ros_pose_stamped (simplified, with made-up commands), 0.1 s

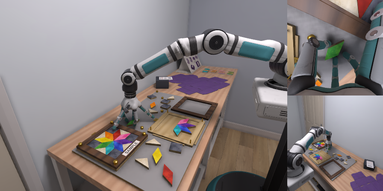R 723 277 30, 0 0 -100, 81 -58 0, 47, tips 0 -31 147, 112 -36 130, 19 26 147, -18 26 147, -111 -36 131. Base. Camera 296 937 520, 43 -81 -40, -89 -46 -3
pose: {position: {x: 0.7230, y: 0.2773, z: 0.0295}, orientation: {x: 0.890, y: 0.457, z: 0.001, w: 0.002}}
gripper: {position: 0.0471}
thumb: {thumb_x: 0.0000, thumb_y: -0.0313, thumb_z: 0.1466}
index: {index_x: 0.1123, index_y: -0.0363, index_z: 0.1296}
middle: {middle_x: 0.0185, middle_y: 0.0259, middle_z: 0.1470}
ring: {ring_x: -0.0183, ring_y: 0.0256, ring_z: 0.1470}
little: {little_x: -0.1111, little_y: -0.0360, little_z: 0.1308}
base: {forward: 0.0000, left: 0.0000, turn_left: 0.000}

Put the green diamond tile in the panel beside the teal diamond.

pose: {position: {x: 0.7236, y: 0.2772, z: 0.0270}, orientation: {x: 0.890, y: 0.457, z: 0.002, w: 0.002}}
gripper: {position: 0.0372}
thumb: {thumb_x: 0.0000, thumb_y: -0.0293, thumb_z: 0.1456}
index: {index_x: 0.1113, index_y: -0.0363, index_z: 0.1306}
middle: {middle_x: 0.0175, middle_y: 0.0239, middle_z: 0.1460}
ring: {ring_x: -0.0173, ring_y: 0.0236, ring_z: 0.1460}
little: {little_x: -0.1121, little_y: -0.0360, little_z: 0.1299}
